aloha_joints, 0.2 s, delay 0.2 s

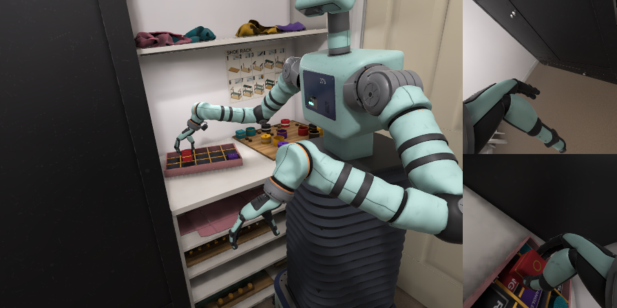R joints 18 43 3 95 61 -83 34, 515 -426 102, 0 -1 -100, 100 -6 0, 41, tips 13 13 104, 18 66 105, 3 66 105. L joints 10 55 -7 130 68 -98 69, 418 310 162, 0 0 -100, -100 0 0, 81, tips 13 10 103, 18 -89 104, 3 -90 105. Torso joints 269. Base. Camera 554 799 590, -18 -90 -40, -97 24 -9
[0.177, 0.966, -0.116, 2.272, 1.180, -1.710, 1.198, 1.00, 0.013, 0.010, 0.103, 0.018, -0.089, 0.104, 0.003, -0.090, 0.105, 0.307, 0.751, 0.057, 1.651, 1.066, -1.456, 0.587, 0.50, 0.013, 0.013, 0.104, 0.018, 0.066, 0.105, 0.003, 0.066, 0.105, 0.269, 0.000, 0.000, 0.000]

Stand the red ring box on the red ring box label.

[0.177, 0.966, -0.116, 2.272, 1.181, -1.710, 1.198, 1.00, 0.013, 0.010, 0.103, 0.018, -0.089, 0.104, 0.003, -0.090, 0.105, 0.314, 0.745, 0.052, 1.638, 1.056, -1.440, 0.575, 0.32, 0.015, 0.032, 0.100, 0.018, 0.053, 0.103, 0.004, 0.059, 0.104, 0.269, 0.000, 0.000, 0.000]
